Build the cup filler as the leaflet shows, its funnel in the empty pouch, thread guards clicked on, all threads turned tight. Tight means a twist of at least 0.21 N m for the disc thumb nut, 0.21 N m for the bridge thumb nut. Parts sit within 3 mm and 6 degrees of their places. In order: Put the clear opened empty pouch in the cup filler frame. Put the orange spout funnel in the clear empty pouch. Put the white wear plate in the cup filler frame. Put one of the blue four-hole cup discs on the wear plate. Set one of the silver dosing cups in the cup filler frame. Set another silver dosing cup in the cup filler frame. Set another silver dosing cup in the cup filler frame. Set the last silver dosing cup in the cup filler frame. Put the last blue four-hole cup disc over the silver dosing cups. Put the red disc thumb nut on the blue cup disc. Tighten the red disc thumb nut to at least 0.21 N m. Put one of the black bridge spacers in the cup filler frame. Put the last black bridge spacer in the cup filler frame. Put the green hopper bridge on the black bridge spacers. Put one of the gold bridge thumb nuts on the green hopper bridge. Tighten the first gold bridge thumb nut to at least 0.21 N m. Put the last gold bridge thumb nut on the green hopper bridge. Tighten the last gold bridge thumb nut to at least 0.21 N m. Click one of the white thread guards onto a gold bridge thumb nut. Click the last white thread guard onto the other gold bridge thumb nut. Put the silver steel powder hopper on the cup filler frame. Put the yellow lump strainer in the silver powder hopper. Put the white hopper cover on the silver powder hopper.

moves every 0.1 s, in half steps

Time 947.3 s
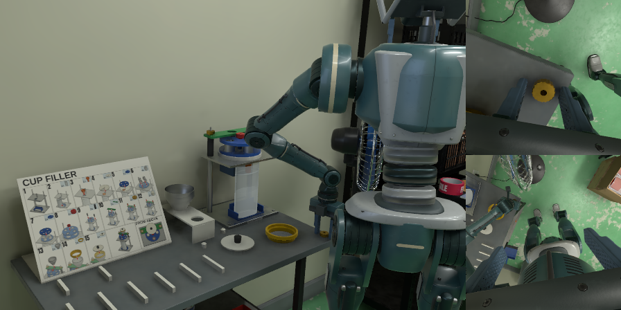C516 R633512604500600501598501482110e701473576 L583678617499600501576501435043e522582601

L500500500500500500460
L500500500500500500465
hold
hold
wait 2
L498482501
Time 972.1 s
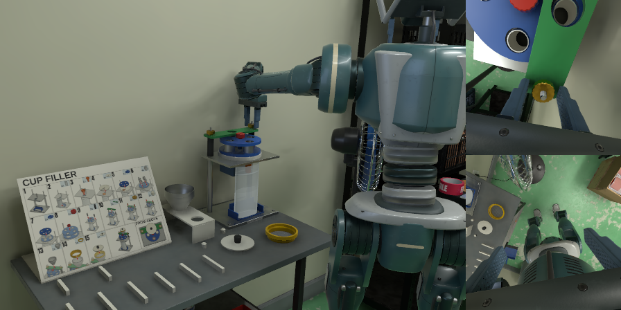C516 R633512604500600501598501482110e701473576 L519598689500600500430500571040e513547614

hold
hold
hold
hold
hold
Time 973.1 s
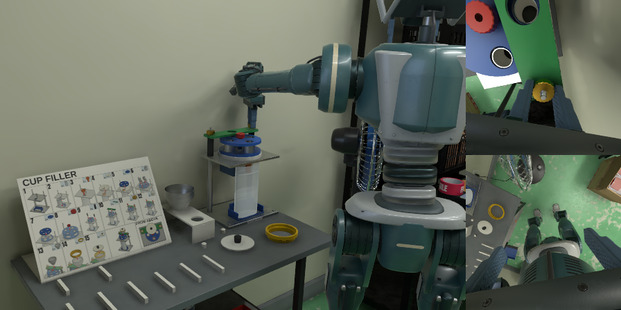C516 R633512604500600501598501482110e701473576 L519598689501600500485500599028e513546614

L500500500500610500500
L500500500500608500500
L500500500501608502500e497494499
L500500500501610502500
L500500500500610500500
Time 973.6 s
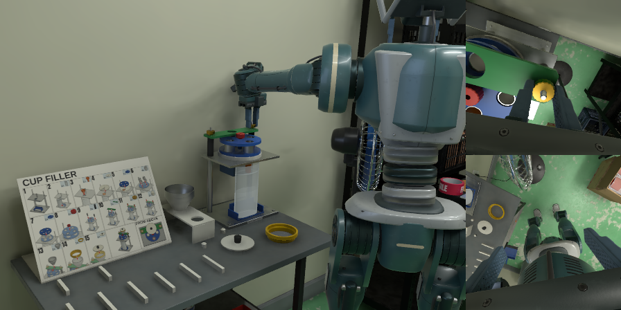C516 R633512604500600501598501482110e701473576 L519598689500600501577499563028e513545614

L500500500498610501500
L500500500498608501500e501492502
L500500500500608500500
L500500500500608500500
L500500500500610500500
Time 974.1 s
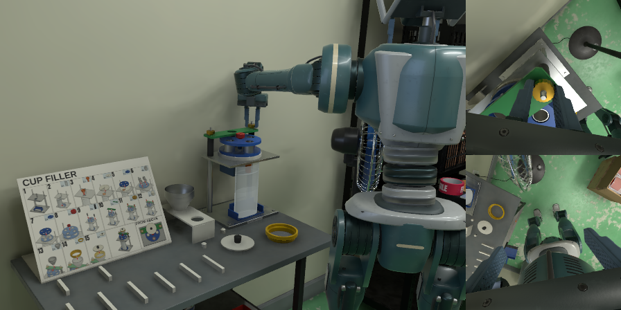C516 R633512604500600500598501482110e701474576 L519598689500600500595500467028e513544614

L500500500500610500500
L500500500500610500500
L500500500500608500500e498492497
L500500500500610500500
L500500500500608500500
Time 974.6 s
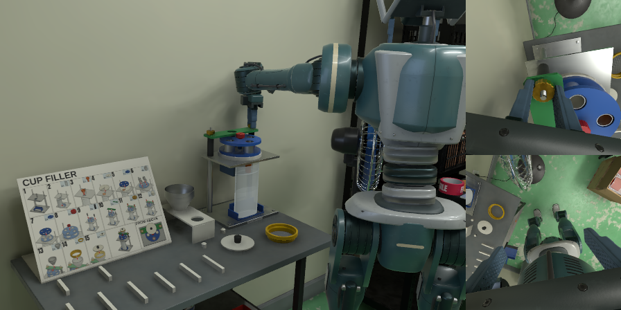C516 R633512604500600501598501482110e701473576 L519598689500600500520500402028e513543614

L500500500500600500512
L500500500500564500500
L500500500500524500500
hold
hold
hold
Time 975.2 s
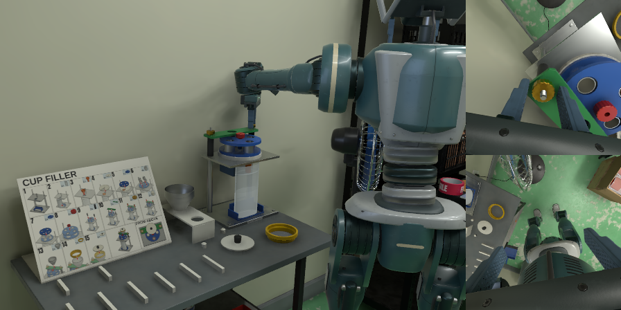C516 R633512604500600501598501482110e701473576 L519598689500600500481500402040e513543614

L500500500500454500500
L500500500500408500500
L500500500500392500500e499500498
L500500500500390500500
L500498500500392500500
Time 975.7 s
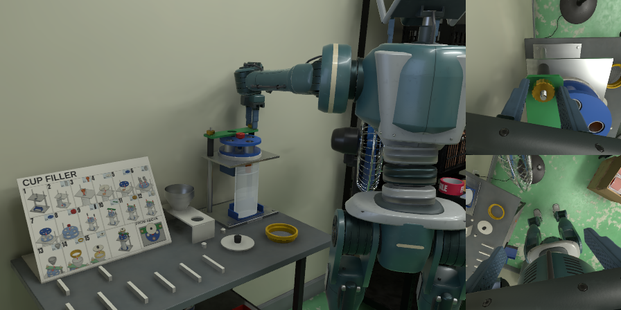C516 R633512604500600500598501482110e701473576 L519598689500600500553500415040e513544614

L500500500500390500500
L500500500500392500500e499498498
L500500500500392500500
L500500500500390500500
L500502500500390500500
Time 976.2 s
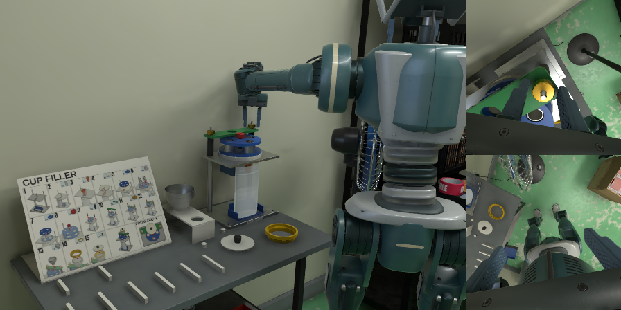C516 R633512604500600501598501482110e701473576 L519598689500600500600500502040e513545614

L500500500500392500500
L500500500500392500500e499498498
L500500500500390500500
L500498500500390500500
L500500500500392500500
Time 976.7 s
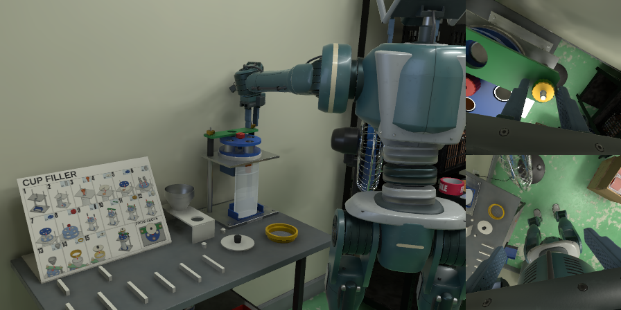C516 R633512604500600501598501482110e701473576 L519598689500600500550500587040e513545614

L500500500500392500500
L500500500500392500500e500498500
L500500500502390499500
L500500500502392499500
L500500500500400500477
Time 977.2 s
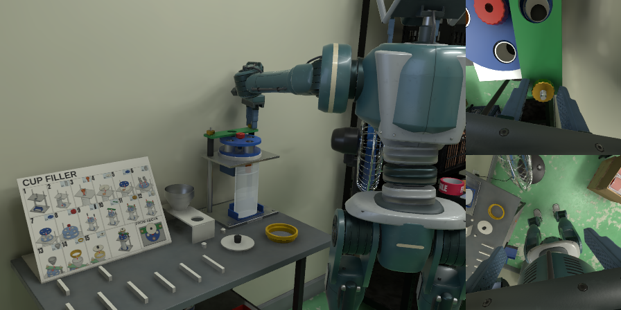C516 R633512604500600501598501482110e701473576 L519598689500600500452500588040e513546614

L500500500500436500500
L500500500500478500500
hold
L500500500500508500500
L500500500500546500500
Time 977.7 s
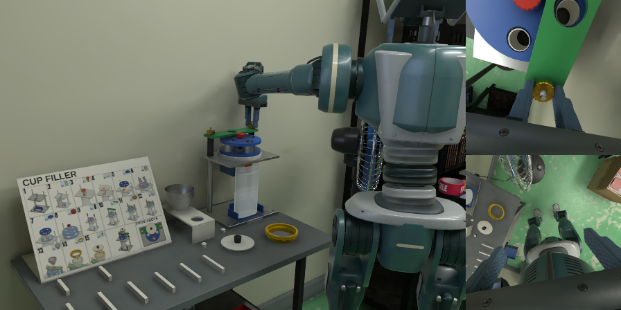C516 R633512604500600501598501482110e701473576 L519598689500600500431500572028e514547614

L500500500500586500500
L500500500500606500500e498492501
L500500500500608500500
L500500500500608500500
L500500500500610500500
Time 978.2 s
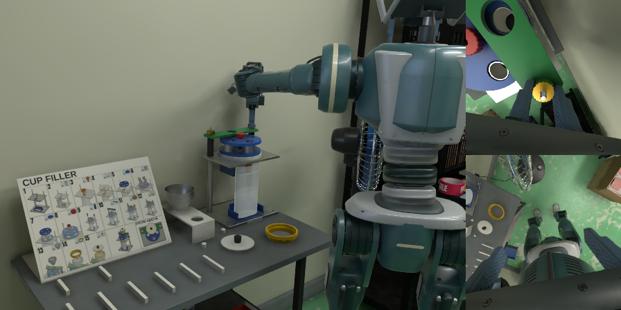C516 R633512604500600501598501482110e701473576 L519598689500600500515500599028e513546614

L500500500500610500500
L500500500500610500500e499492503
L500500500500610500500
L500500500500610500500
L500500500500610500500
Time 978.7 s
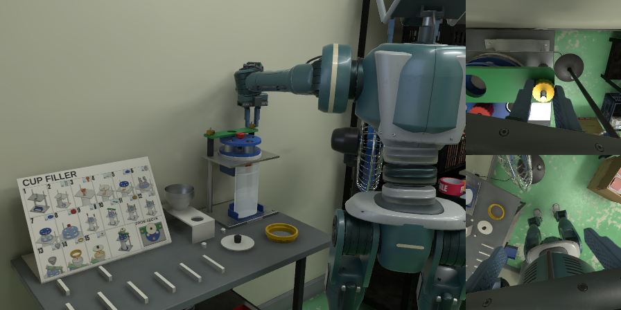C516 R633512604500600500598501482110e701473576 L519598689501600500593499537028e513545614

L500500500500608500500
L500500500500610500500
L500500500500608500500e498492497
L500500500500608500500
L500500500500610500500
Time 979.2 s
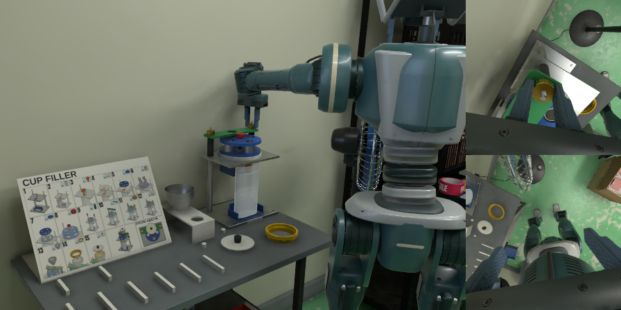C516 R633512604500600501598501482110e701473576 L519598689500600500580499440028e513544614

L500500500500610500500
L500500500500610500500
L500500500500608500500
L500500500500600500512e497492495
L500498500500562500500
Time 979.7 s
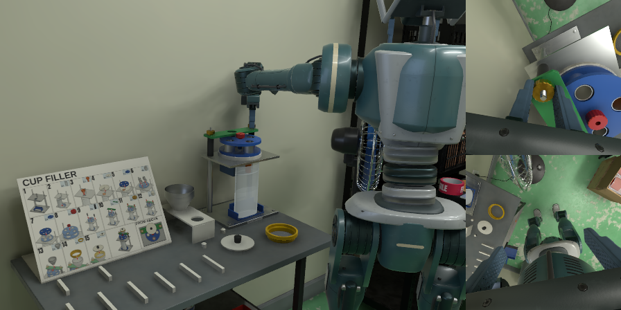C516 R633512604500600501598501482110e701473576 L519598689500600500491500400028e513543614

L500498500500522500500
hold
hold
hold
L500502500500454500500
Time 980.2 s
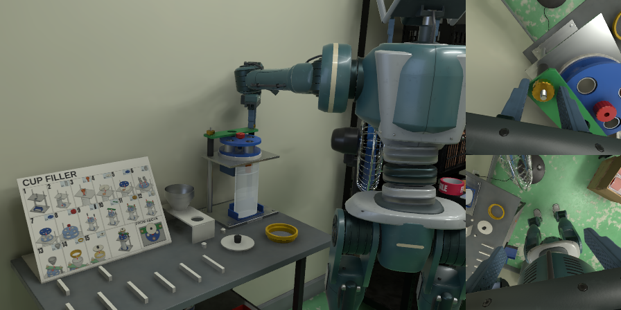C516 R633512604500600501598501482110e701473576 L519598689500600500486500401040e513543614

L500502500500408500500
L500500500500392500500
L500498500500392500500
L500500500500392500500
L500500500500392500500e498498497
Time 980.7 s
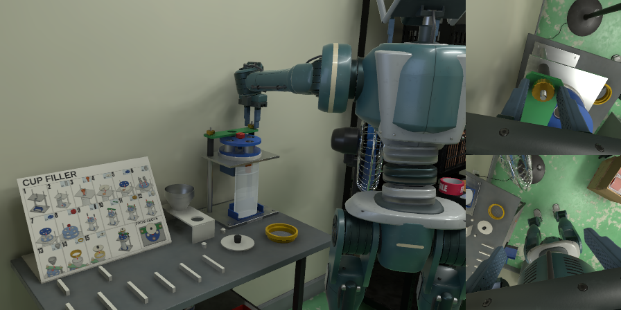C516 R633512604500600501598501482110e701473576 L519598689500600500576500435040e513544614

L500500500500392500500
L500500500500390500500
L500500500500392500500
L500500500500392500500
L500500500500390500500e499498498
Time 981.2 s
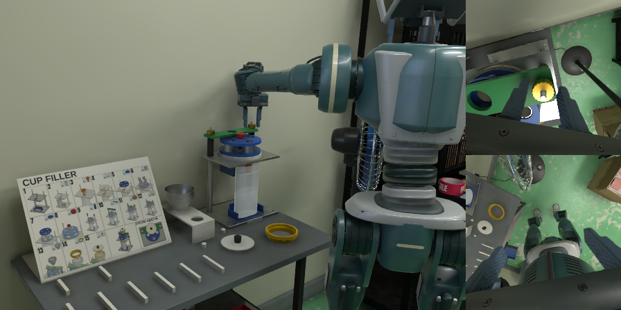C516 R633512604500600501598501482110e701473576 L519598689500600500595500532040e513545614

L500500500500390500500
L500498500500390500500
L500500500500390500500
L500500500500390500500
L500500500500392500500e499498498
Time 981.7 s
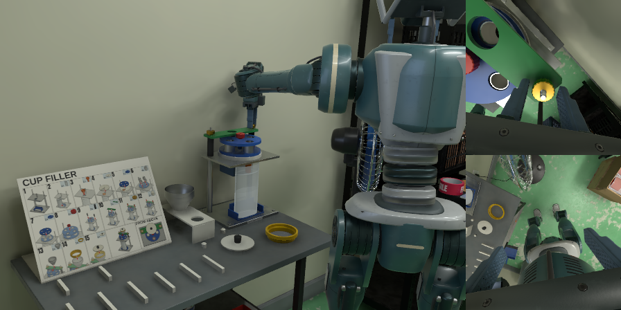C516 R633512604500600501598501482110e701473576 L519598689500600500521500598040e513546614

L500500500500392500500
L498500501502392499500
L500502500500392500500
L500500500500398500477
L500500500500438500500
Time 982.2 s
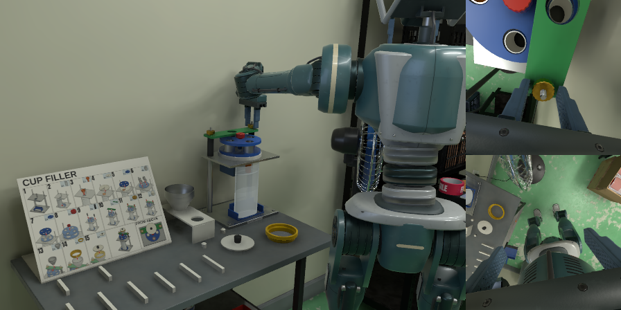C516 R633512604500600501598501482110e701474576 L519598689500600500432500573034e514546614

L500500500500478500500
hold
hold
hold
L500500500500508500500
L500500500500544500500
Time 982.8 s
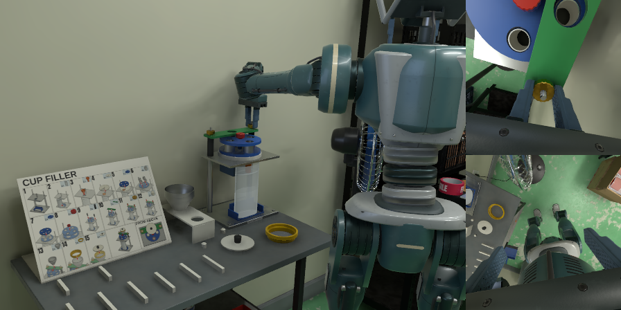C516 R633512604500600501598501482110e701474576 L519598689500600500431500572027e514547614

L500500500500584500500e497490499
L500500500500602500500
L500500500500604500500
L500500500500604500500
L500500500500608500500
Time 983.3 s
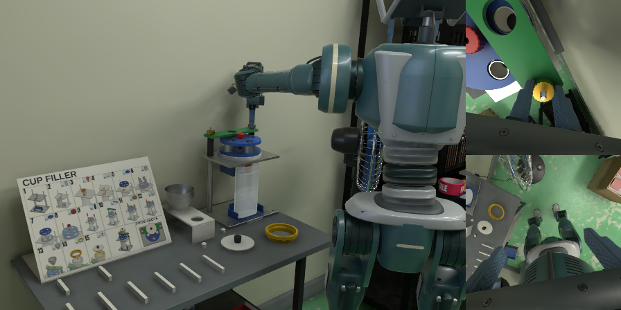C516 R633512604500600501598501482110e701473576 L519598689500600500513500599027e513545614

L500500500500608500500
L500500500500606500500
L500500500500606500500e498490501
L500500500500606500500
L500500500500606500500
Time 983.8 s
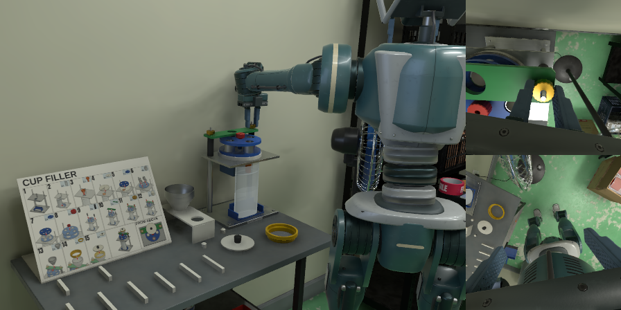C516 R633512604500600501598501482110e701473576 L519598689500600500591500542027e513544614

L500500500500606500500
L500500500500606500500
L500500500500606500500
L500498500500606500500
L500498500500610500500e498490501
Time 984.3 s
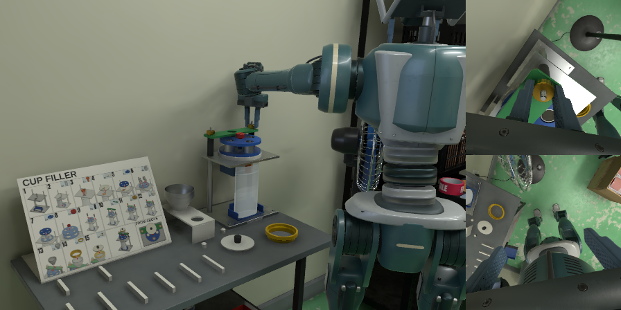C516 R633512604500600501598501482110e701473576 L519598689500600500586500448028e513545614

L499500498500612500500
L499500498500602500500
L500500500500566500500
L500500500500524500500
hold
